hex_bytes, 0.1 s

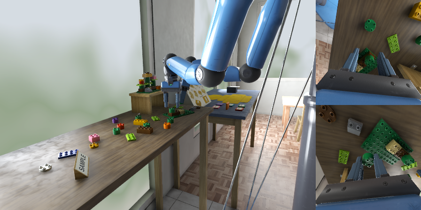R 134 219 1129, -24 97 3, -11 0 -99, 31. L 66 212 973, 0 100 0, -95 0 31, 50. Base. Camera 1198, -1 21 98, 100 4 0

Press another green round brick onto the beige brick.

7F790D8118127FF824FFF88482E80C8027FD71C76E800800800
